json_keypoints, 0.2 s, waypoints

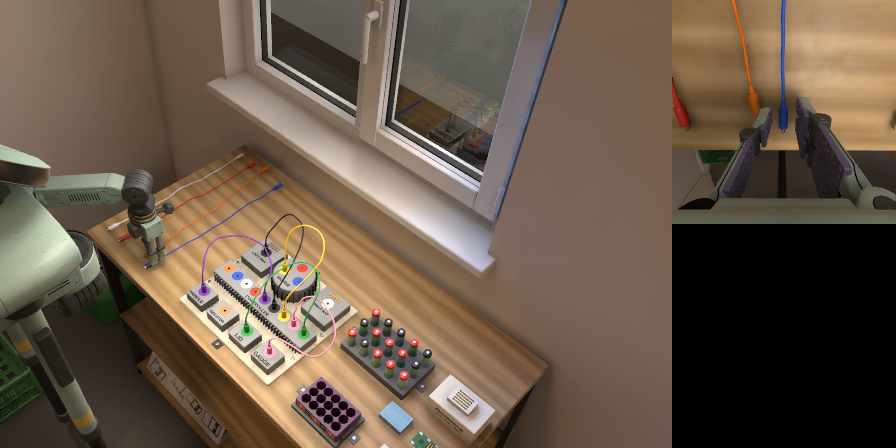R 490 138 823, 0 0 -100, 0 -100 0, 28. Base. Camera -35 -1012 2170, 52 47 -71, 70 -71 4
{"arm": {"points": [489.8, 138.7, 942.6, 489.4, 162.2, 822.6, 489.6, 114.7, 822.7]}, "base": [0.0, 0.0, 0.000]}

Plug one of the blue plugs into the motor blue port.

{"arm": {"points": [490.0, 139.0, 920.5, 489.7, 159.6, 800.4, 489.9, 118.1, 800.5]}, "base": [0.3, 0.5, 0.000]}
